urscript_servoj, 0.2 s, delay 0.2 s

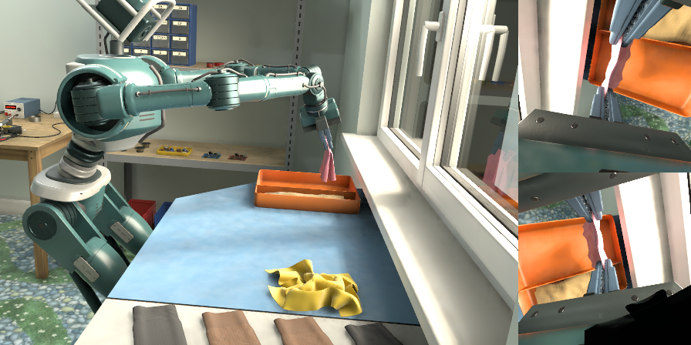R joints 98 -4 -96 44 98 -64 -45, 641 87 913, 34 31 -89, 93 1 36, 3. L joints 96 30 -89 69 84 -78 -50, 641 177 911, 34 -6 -94, -94 -1 -34, 4. Torso joints 267. Base. Camera 524 -1411 1242, -5 96 -28, 100 7 6
servoj([1.7188, -0.0726, -1.6722, 0.7683, 1.7058, -1.1254, -0.7893]) # right
rq_move(247) # right
servoj([1.6839, 0.5150, -1.5548, 1.2049, 1.4583, -1.3654, -0.8656]) # left
rq_move(246) # left
set_torso([0.267])
set_base([0.000, 0.000, 0.0000])

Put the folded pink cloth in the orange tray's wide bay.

servoj([1.6850, -0.0982, -1.6936, 0.7176, 1.6394, -1.0339, -0.8148]) # right
rq_move(255) # right
servoj([1.6473, 0.5215, -1.5633, 1.2095, 1.3682, -1.2488, -0.8485]) # left
rq_move(255) # left
set_base([0.000, 0.000, -0.0001])
